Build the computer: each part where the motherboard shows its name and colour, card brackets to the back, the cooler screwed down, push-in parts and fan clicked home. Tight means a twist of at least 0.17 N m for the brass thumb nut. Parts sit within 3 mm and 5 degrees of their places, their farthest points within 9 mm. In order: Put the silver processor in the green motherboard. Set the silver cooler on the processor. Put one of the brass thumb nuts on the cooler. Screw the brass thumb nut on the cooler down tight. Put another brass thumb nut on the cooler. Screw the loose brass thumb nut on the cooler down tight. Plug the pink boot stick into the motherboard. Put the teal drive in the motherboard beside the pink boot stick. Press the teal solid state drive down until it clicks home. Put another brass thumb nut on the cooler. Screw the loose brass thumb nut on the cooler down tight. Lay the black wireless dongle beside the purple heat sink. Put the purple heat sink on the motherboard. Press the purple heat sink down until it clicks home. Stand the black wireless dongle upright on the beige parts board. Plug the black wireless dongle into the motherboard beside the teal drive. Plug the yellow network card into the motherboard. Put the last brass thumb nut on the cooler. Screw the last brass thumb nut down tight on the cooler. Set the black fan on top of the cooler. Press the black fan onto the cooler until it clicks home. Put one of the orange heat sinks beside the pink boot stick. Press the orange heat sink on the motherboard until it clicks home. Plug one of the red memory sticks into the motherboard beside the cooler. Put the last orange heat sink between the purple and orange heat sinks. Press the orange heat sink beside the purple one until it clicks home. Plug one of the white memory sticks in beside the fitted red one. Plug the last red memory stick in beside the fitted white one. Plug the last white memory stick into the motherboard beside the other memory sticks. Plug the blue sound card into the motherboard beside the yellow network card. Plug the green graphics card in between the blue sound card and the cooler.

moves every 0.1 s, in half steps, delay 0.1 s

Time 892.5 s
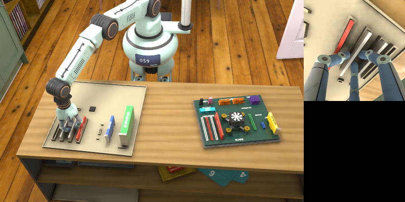C547 R393781475499600500401499513023t500480647i517510647m483510646e437695546

hold
Rt500506500i496498500m504498500
Rt500506500i496497500m504498500
Rt500506500i496497500m504497500
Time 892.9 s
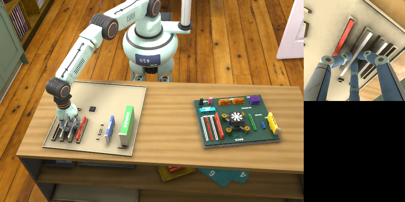C547 R393781475499600500401499513014t500486647i514508647m486508647e437695546

Rt500501499i495497500m502499500
Ri494496500m500500499
Ri494496499
Ri494495498
